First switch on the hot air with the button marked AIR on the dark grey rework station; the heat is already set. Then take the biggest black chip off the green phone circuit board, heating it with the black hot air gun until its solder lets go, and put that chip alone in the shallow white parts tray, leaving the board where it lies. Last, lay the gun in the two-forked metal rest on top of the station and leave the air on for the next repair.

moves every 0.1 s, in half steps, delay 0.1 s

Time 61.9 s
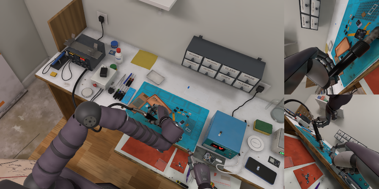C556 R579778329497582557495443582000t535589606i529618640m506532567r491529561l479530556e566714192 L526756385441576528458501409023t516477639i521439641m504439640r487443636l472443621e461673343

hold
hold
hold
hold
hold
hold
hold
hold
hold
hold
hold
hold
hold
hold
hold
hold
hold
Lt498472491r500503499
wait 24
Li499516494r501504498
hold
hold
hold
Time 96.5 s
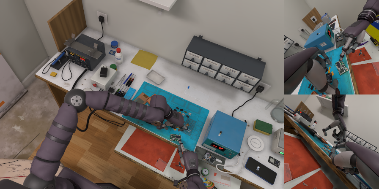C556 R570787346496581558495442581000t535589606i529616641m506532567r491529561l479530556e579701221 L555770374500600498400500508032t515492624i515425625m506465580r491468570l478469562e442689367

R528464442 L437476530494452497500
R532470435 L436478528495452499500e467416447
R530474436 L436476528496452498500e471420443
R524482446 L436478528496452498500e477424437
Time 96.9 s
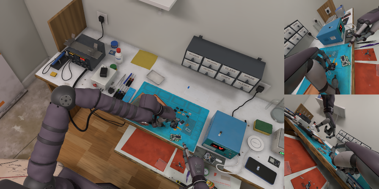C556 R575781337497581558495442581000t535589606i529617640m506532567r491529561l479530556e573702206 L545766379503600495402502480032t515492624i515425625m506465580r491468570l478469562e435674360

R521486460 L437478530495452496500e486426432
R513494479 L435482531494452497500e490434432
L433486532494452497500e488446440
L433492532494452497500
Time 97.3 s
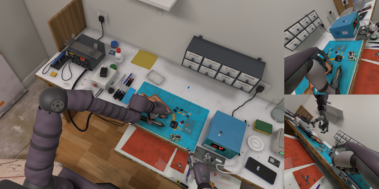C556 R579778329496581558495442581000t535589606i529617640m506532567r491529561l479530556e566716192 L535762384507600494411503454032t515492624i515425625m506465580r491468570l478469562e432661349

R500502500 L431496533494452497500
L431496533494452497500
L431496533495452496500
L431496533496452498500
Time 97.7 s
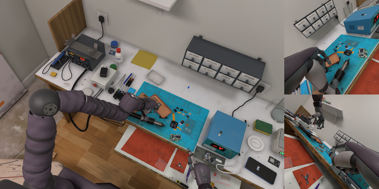C556 R579777329496581558495442581000t535589606i529617640m506532567r491529561l479530556e565718191 L524760389510599493427502431032t515492624i515425625m506465580r491468570l478469562e426656344

L431498533496452498500
L435498531495454499500
L438498529495458499500
L451498524495466499500
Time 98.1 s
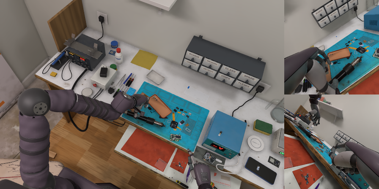C556 R579777329496581558495442581000t535589606i529617640m506532567r491529561l479530556e565718190 L512759395514599493449502414032t515492624i515425625m506465580r491468570l478469562e420654343

L463500517497476499500
L480502509
L490502506500494500500
hold
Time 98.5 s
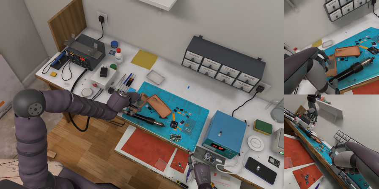C556 R579777329496581558495442581000t535589606i529617640m506532567r491529561l479530556e565718191 L506758398516599494464500407032t515492624i515425625m506465580r491468570l478469562e417653341

hold
hold
Li500500501
Lt500502504i500496505m500500505r500500501
Lt503511511i501485511m499497522r500500515l500502507
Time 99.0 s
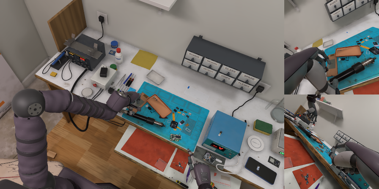C556 R579777329496581558495442581000t535589606i529617640m506532567r491529561l479530556e565718191 L505758398516598494465500406032t515492624i515425625m506465580r491468571l478469562e417653341

Lt501522514i503476513m498467550r498486544l498500533
Lt499528509i504476510m498443552r496451561l493471559
Lt500521502i505481504m499434535r496425547l492429550
Lt499511498m500463510r499445521l494427523
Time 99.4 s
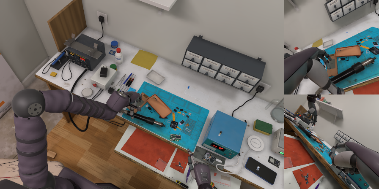C556 R579777329496581558495442581000t535589606i529617640m506532567r491529561l479530556e565718191 L505758398516599494465500406092t515518639i518397640m504424636r488440628l473457613e417653341

Lm500478501l501451496
Li501499500r500488499l503484494
Ll502492496
hold
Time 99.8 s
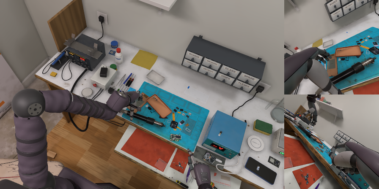C556 R579777329496581558495442581000t535589606i529617640m506532567r491529561l479530556e565718191 L505758398516599494465500406114t515524637i521391640m504391641r488394637l472395621e417653341

hold
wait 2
L498504501t500491503i500507501m500506500r500506500l501505502
L497506502t500480503i500513501m500512500r500512500l501511503
L495508503t500482502i500512500m500512500l501512502
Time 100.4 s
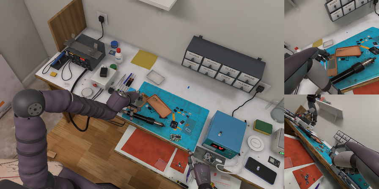C556 R579777329496581558495442581000t535589606i529617640m506532567r491529561l479530556e565718191 L505758398516599494465500406114t515523638i521392641m504392641r487391636l472390619e417653341

L491510505t500488500i500510500m500512500r500511500l500510499
L490512506t500492500i500511500m500512500r500511500l500509499
L490514506t500488500i500511500m500512500r500512500l500511500
L490514506t500488500i500511500m500512500r500512500l500512500
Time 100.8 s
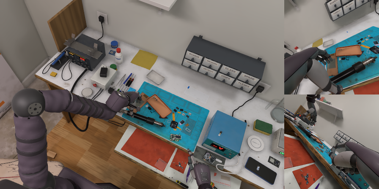C556 R579777329496581558495442581000t535589606i529617640m506532567r491529561l479530556e565718191 L504759399516599494465500406080t515503640i521408641m504408641r487407636l473406621e416653341

L490512506t500496500i500512500m500512500r500512500l500511500
L488512507i500505500m500505500r500505500l500504500
L488512507t500502500i500506500m500505500r500505500l500504500
L488514507
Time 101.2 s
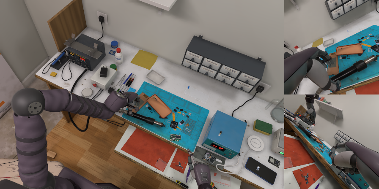C556 R579777329496581558495442581000t535589606i529617640m506532567r491529561l479530556e565718191 L503761400516599494465500406057t515494640i521422641m504422641r487421636l473419621e416654342

L490514506t500499500
L491514505t500498500
L491514505t500495499i500503499m500501499
L493514504t500498500i500500499m499500500
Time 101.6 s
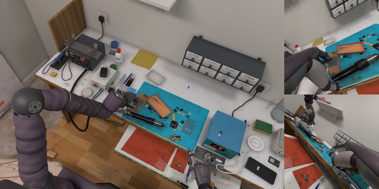C556 R579777329496581558495442581000t535589606i529617640m506532567r491529561l479530556e565718191 L501763401516599494465500406054t515494640i521425641m504425641r487423636l473421621e415654343

L495516503t500499500i500499500
L497516502m500499500
L498518501
L498518501
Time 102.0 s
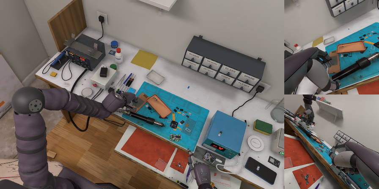C556 R579777329496581558495442581000t535589606i529617640m506532567r491529561l479530556e565718191 L500765401516599494465500406052t515491640i521424641m504425641r487423636l473421621e415655345

L500520500
L498520501
L498518501
L498518501
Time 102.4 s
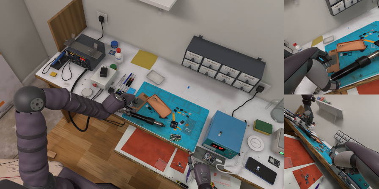C556 R579777329496581558495442581000t535589606i529617640m506532567r491529561l479530556e565718191 L500768401516599494465500406052t515491640i521424641m504424640r487423636l473421621e415657347

L500516500
L500514500
L501510502
hold
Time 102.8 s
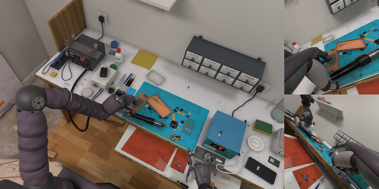C556 R579777329496581558495442581000t535589606i529617640m506532567r491529561l479530556e565718191 L500770401516599494465500406052t515491640i521424641m504424640r487423636l473421621e415658348

hold
L498504501
hold
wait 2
L500512500t500497500i500502500r500505500l500504500
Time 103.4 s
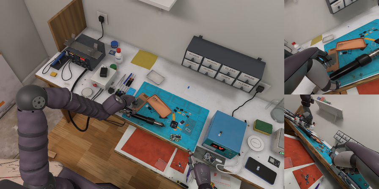C556 R579777329496581558495442581000t535589606i529617640m506532567r491529561l479530556e565718191 L500771401516598494465500406052t515491640i521424641m504424640r487423636l473421621e415659349

L500522500t501488499i500507499m500503500
L500536500t500496499i500503499m500501500
L501544502501500502500t500490499i500506499m500503500r500503500l500504500
L499540503t499502500i500504500m500504500r500506500l500505500
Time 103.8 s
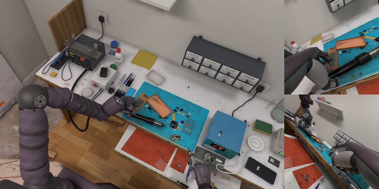C556 R579777329496581558495442581000t535589606i529617640m506532567r491529561l479530556e565718191 L500774401516599494465500406042t516484639i521429640m504426640r487428636l473425621e415660351

L499528503t500499501i500503501l500505500
L500516500t500499501i500503501m500504501r500506500l500505500
Li500504500m500504500r500506500l500505500
Lt500496500i500505500m500505500r500506500l500505500
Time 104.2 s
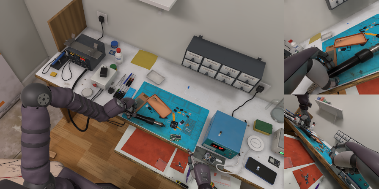C556 R579777329496581558495442581000t535589606i529617640m506532567r491529561l479530556e565718191 L500779401515599494465500406035t515482640i521433641m504431641r487435636l473431621e415663354

Lt500495500i500505500m500505500r500506500l500505500
Lt500499500i500505500m500505500r500500499l500505500
L498502501i500505500m500505500l499505500
Li500500499m500505500l499505500
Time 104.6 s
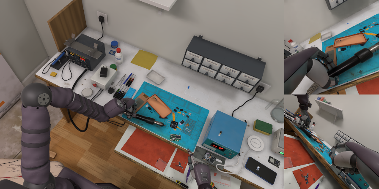C556 R579777329496581558495442581000t535589606i529617640m506532567r491529561l479530556e565718191 L500779401515599494465500406028t515481640i521439641m504437641r487439636l473438621e415664355

Li500499500m500505500l500505500
Lt500496499i500502499m500500499l500502500
Lt500485497i499509498m500503498r500501500
Lt501475494i499514496m500506497r500502500
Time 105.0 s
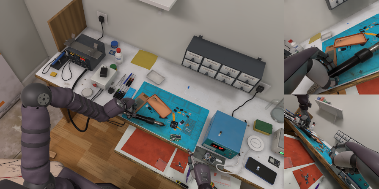C556 R579777329496581558495442581000t535589606i529617640m506532567r491529561l479530556e565718191 L500779401515599494465500406027t515481640i521439641m504439641r487438635l472443621e415664355

Lt502469491i499516494m500508497r501503499
Lt502471491i499516494m500508497
Lt502471491i499517493m500510496r500503499l500501500
hold
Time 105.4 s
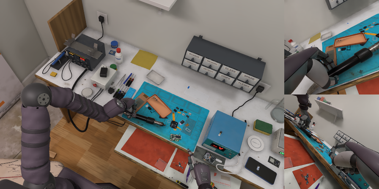C556 R579777329496581558495442581000t535589606i529617640m506532567r491529561l479530556e565718191 L500779401515599494465500406024t515478640i521440641m504439640r488439635l472442621e415664355

hold
L500492500501500502500e513486486
L502482499501500506500e517476474
L504460500504500511500e528462456
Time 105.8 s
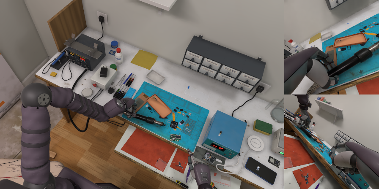C556 R579777329496581558495442581000t535589606i529617640m506532567r491529561l479530556e565718191 L500778401515599495465500406023t516478640i521440641m503440640r487440635l472443621e416663354

L508444498506500518500
L518428494510500524500
L529422490512500528500
L544420484513500534500
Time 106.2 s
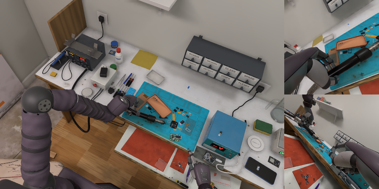C556 R579777329496581558495442581000t535589606i529617640m506532567r491529561l479530556e565718191 L501769401505600499465500406023t516478640i521440641m503440640r487440635l472443621e421657346

L554424478513500539500
L565428469514500543500
L568438462514500543500
L569450452514498540500
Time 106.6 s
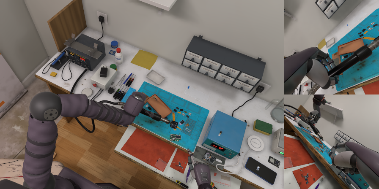C556 R579777329496581558495442581000t535589606i529617640m506532567r491529561l479530556e565718191 L509756398484599506465500406023t516478640i522440641m503440640r487440635l472443621e431654339

L566464443513494539500
L564476435511492535500
L558484436509492532500
L547490449508494525500
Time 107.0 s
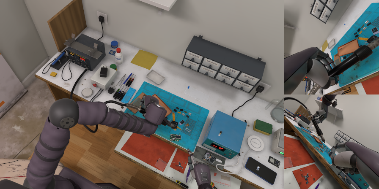C556 R579777329496581558495442581000t535589606i529617640m506532567r491529561l479530556e565718191 L519749389463592512468500405023t516478640i522440640m503440641r487440635l472443621e446656335

L533494465507496519500
L517498481
L507500492
hold
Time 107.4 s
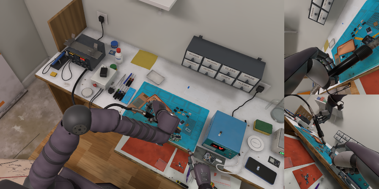C556 R579777329496581558495442581000t535589606i529617640m506532567r491529561l479530556e565718191 L524748383454588515470500404023t516478640i522440640m503440641r487440635l472443621e456660332

hold
hold
L501504502500500504500
L503510501501502506500
L507518500502504511500
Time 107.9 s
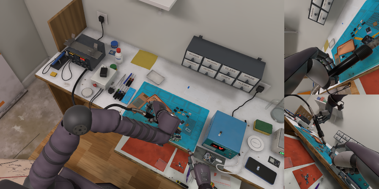C556 R579777329496581558495442581000t535589606i529617640m506532567r491529561l479530556e565718191 L524748383454587515470500405023t516478640i522440640m503440641r487440635l472443621e456660331

L507522500503506512500t500471491i498517494m501509496
L507522500504506514500
L504518500504506511500
hold
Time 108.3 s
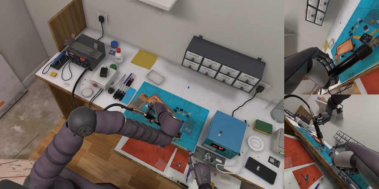C556 R579777329496581558495442581000t535589606i529617640m506532567r491529561l479530556e565718191 L525750383449584517468500405024t516478640i521440641m504440641r487440635l472443621e460663331

hold
hold
hold
hold
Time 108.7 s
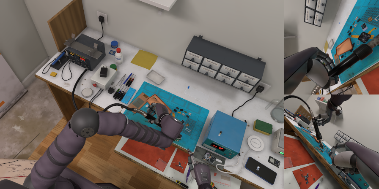C556 R579777329496581558495442581000t535589606i529617640m506532567r491529561l479530556e565718191 L525751383447582519466500406024t516478640i521440641m504440641r487440635l472443621e461664331

L498504501
L498506501
L497510502
L497512502
L497510502
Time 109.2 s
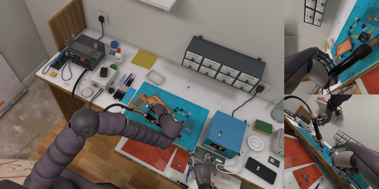C556 R579777329496581558495442581000t535589606i529617640m506532567r491529561l479530556e565718191 L525752383447582519466500406024t515478640i521440641m504440641r487440635l472443621e462664331

L497508502
hold
L498504501
L498504501
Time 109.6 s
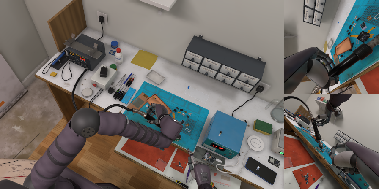C556 R579777329496581558495442581000t535589606i529617640m506532567r491529561l479530556e565718191 L525753383447582519466500406024t515478640i521440641m504440641r487440635l472443621e462664331

hold
hold
hold
L498502501
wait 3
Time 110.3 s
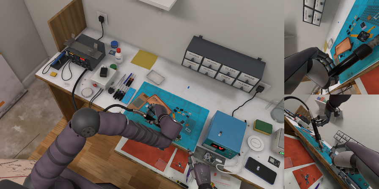C556 R579777329496581558495442581000t535589606i529617640m506532567r491529561l479530556e565718191 L525754383447582519466500406024t515478640i521440641m504440641r487440635l472443621e462664331

hold
L500500500
L500498500
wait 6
Lt500472491i499518493m500510495
hold
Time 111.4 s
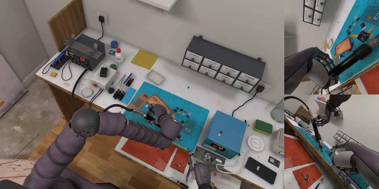C556 R579777329496581558495442581000t535589606i529617640m506532567r491529561l479530556e565718191 L525754383447582519466500406024t515478640i521440641m504440641r487440635l472443621e462664331

hold
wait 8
L499502503
hold
L500502504
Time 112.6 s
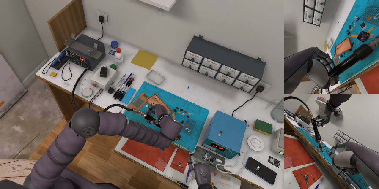C556 R579777329496581558495442581000t535589606i529617640m506532567r491529561l479530556e565718191 L525754383447582519466500406024t515478640i522440641m504440641r487440635l472443621e462664331

hold
L500500504
hold
hold
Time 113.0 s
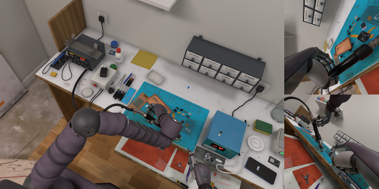C556 R579777329496581558495442581000t535589606i529617640m506532567r491529561l479530556e565718191 L525754383447582519466500406024t515478640i522440641m504440641r487440635l472443621e462664331

L498502501
hold
hold
hold
hold
hold
hold
hold
hold
hold
hold
hold
hold
hold
hold
hold
hold
Li498518493m501511495
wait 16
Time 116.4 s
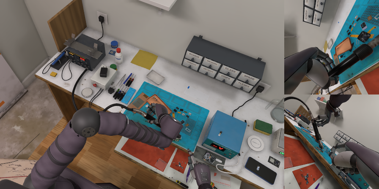C556 R579777329496581558495442581000t535589606i529617640m506532567r491529561l479530556e565718191 L525754383447582519466500406023t515478640i521440640m504440641r487440635l472443621e462664332

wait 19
L497502499
hold
hold
hold
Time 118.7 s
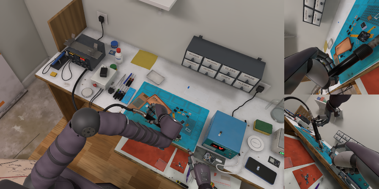C556 R579777329496581558495442581000t535589606i529617640m506532567r491529561l479530556e565718191 L525754383447582519466500406023t515478640i521440640m504440641r487440635l472443621e462664332

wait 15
Lt500472492m500511494r501502500
hold
hold
hold
hold
hold
